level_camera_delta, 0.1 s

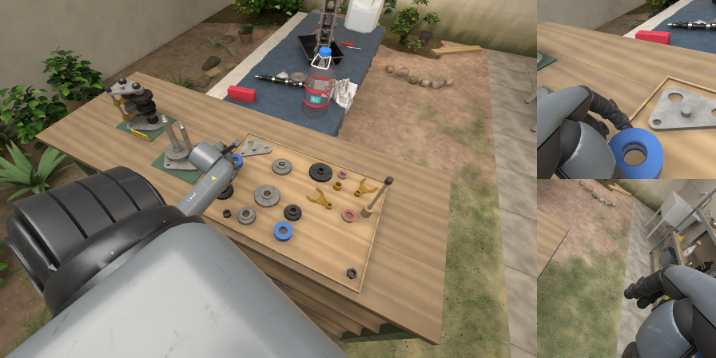R 576 388 -15, 0 100 0, 68 0 73, 96, tips 17 -13 122, 29 106 123, 6 107 125, -18 107 121. L -132 652 555, 42 89 17, 49 -6 -87, 33, tips 14 -12 124, 26 -79 125, 6 -44 69, -13 -40 61. Base. Head 43 54. Camera 720, 0 81 59, 100 0 0

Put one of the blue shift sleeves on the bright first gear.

R500500499t500500500 L491450510500507499485t506473496i498527493m500500498r500500498
